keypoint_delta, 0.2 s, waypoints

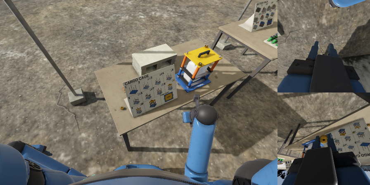R 261 633 283, 6 93 36, -100 8 -4, 26. L -486 744 98, -3 100 1, 5 1 -100, 36. Base. Head 0 54. Camera 910, 0 81 58, 100 0 0

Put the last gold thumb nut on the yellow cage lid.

R499500500474501499525497501 L499501500500499500500499500 B500498500
